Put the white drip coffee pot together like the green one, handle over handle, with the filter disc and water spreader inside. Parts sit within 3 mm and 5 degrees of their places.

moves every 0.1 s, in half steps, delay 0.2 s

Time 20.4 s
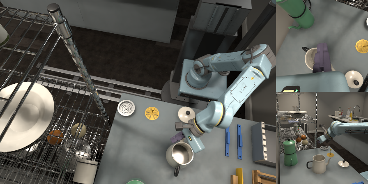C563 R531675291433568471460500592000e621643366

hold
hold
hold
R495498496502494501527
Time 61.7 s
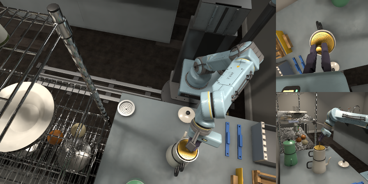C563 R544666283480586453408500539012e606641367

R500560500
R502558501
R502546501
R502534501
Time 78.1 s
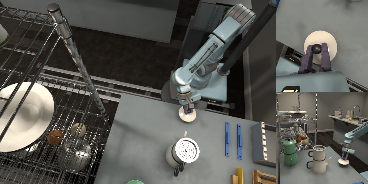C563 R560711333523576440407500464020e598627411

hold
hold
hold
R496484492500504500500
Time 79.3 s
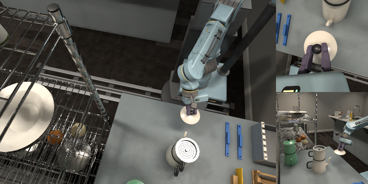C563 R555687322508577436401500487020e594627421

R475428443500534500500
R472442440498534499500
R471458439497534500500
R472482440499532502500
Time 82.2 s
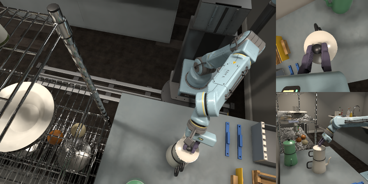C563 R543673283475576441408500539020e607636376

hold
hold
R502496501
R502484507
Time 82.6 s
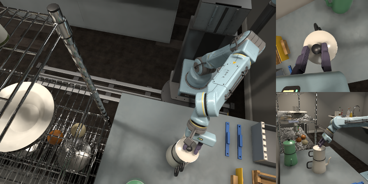C563 R543674283475576441408500539031e608636376

R504470517
R510456532
R518450547500500500540
R527450564
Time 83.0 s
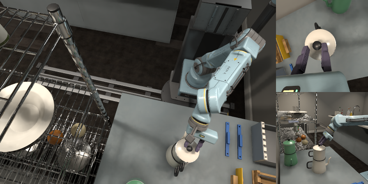C563 R544668287475576441408500539031e608634381

R532456577
R534460578
R528468566503500500500
R516484540
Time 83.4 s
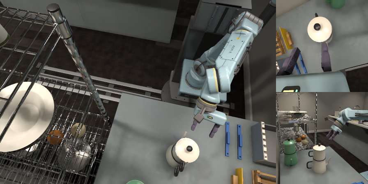C563 R551658302475576440408500539071e605628402

R505494519
R502498507
R504496508e502500507
R506494508e506500508
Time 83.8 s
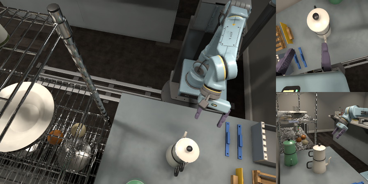C563 R553655308475577441408500540071e599627412

R505492509e506500508
Re505500507
R505496504
hold
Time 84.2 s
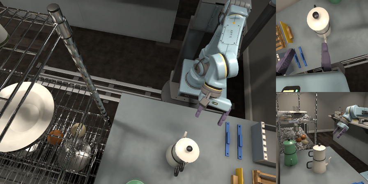C563 R553654310475577441408500540071e600627413

hold
hold
hold
hold
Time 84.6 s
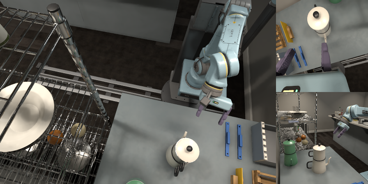C563 R554654310475577441408500539071e600627413

hold
hold
hold
hold
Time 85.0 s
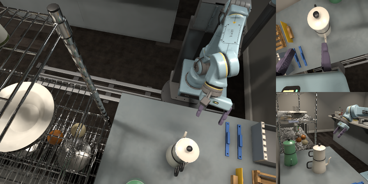C563 R554654310475577441408500539071e600627413

hold
hold
hold
hold
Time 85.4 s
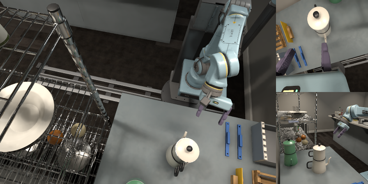C563 R554654310475577441408500539071e600627413

done
